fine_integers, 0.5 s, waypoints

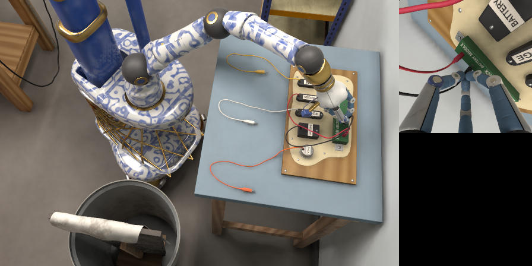R 729 212 83, 64 8 -76, -50 80 -33, 3, tips 0 -10 146, 8 4 145, -8 5 146. Base. Camera 707 -436 1163, -26 29 -92, 80 60 -3
72890,21248,8328,-8068,23077,-1832,273,0,-1001,14618,754,446,14480,-769,527,14612,0,0,0

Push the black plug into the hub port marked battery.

72849,21221,7433,-8079,23117,-1823,0,0,-701,14518,558,348,14480,-531,275,14473,-1,6,-4
